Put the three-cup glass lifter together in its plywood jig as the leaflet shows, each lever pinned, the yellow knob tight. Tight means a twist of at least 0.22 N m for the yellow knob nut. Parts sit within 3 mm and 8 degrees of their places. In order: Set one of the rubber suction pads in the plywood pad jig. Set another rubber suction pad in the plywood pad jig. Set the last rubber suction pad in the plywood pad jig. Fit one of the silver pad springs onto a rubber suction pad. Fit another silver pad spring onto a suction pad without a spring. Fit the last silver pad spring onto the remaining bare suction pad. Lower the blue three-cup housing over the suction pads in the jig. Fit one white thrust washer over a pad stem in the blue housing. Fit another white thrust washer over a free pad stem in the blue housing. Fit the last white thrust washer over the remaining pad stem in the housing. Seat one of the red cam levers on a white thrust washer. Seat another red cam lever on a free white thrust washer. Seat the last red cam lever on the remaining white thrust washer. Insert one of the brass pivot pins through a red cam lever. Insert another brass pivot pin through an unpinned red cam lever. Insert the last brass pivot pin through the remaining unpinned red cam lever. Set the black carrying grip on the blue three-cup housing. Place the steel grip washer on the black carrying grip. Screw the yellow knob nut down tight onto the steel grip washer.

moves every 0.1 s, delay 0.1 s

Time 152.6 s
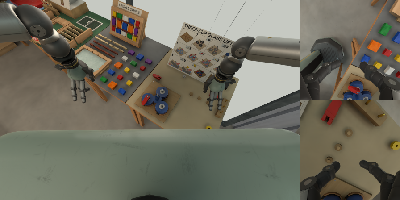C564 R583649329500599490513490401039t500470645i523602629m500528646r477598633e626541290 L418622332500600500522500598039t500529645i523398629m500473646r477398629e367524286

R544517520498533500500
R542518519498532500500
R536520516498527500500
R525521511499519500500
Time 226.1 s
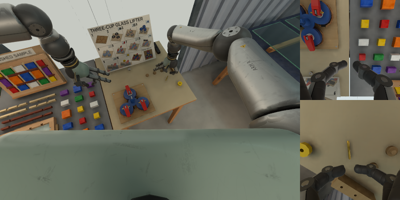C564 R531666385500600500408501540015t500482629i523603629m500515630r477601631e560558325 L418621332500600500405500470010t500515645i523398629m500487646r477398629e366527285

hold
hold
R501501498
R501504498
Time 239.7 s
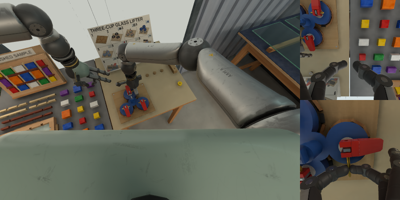C564 R471664346501600500460500592000t500489629i523582644m500507630r477584643e533564321 L419621332500600500405500470010t500515645i523398629m500487646r477398629e367527285

R495499496
R497499497
R498499497
hold
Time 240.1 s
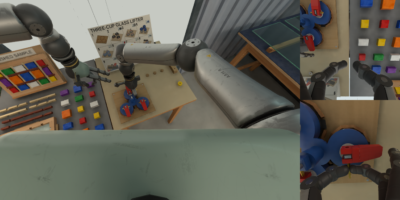C564 R469664346501600500460500592000t500489629i523582644m500507630r477584643e532565321 L419621332500600500405500470010t500515645i523398629m500487646r477398629e367527286

hold
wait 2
Rt500503499i500499500
Rt500501500m500498499r500502499
Rt500499500i500501500m500501500r500501500
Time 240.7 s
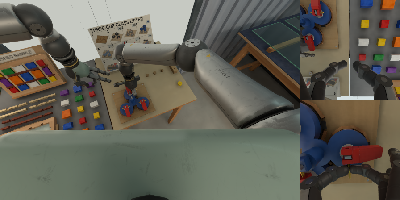C564 R469664345501600500460500592000t500489629i523582644m500507630r477584643e531565320 L419621332500600500405500470010t500515645i523398629m500487646r477398629e367527286

Ri500501500
Rt500499500m500501500
Rt500497500i500506496m500505500r500506496
Rt500496500i500510493m500506500r500511493
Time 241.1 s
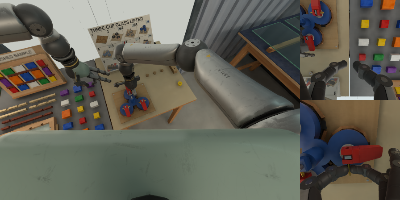C564 R469664345501600500460500592001t500488629i523583644m500507630r477584643e531565320 L419621332500600500405500470010t500515645i523398629m500487646r477398629e367527286

Rt500497500i500512492
Ri500513491r500509493
Ri500510492r500508494
Ri500507494r500507494
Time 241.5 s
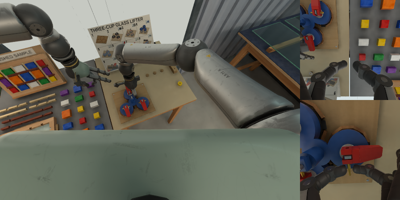C564 R469664345501600500460500592010t500485629i523595635m500513630r477595636e531565320 L419621332500600500405500470010t500515645i523398629m500487646r477398629e367527286

R508499501r500505495
R517499504i500504496r500503497
R518501500i500504496
R512504491
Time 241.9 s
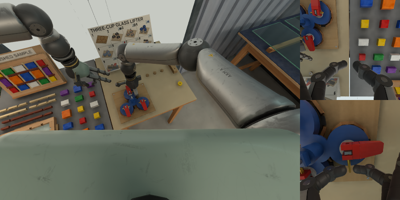C564 R471664346501600500460500592011t500485629i523599633m500513631r477601630e534565321 L419621332500600500405500470010t500515645i523398629m500487646r477398629e367527286

R503504489
R496501492
R493499494i500504496
R493499495
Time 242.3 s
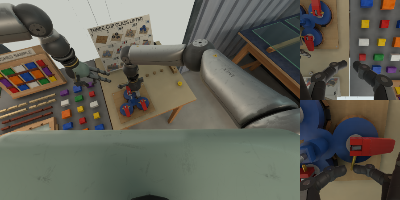C564 R473666343501600500460500592011t500485629i523598633m500513631r477602629e537566322 L419621332500600500405500470010t500515645i523398629m500487646r477398629e366527286

hold
hold
R501499498i500504496
hold
